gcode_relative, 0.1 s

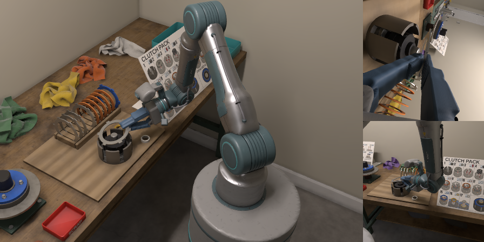R 501 97 130, 23 93 -27, 7 27 96, 2. Base. Camera -407 745 1108, 52 -55 -65, -69 -72 5

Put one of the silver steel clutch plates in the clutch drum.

G91 G1 X-0.5 Y0.0 Z-2.2 A0.0 B0.0 C0.0 S0.0
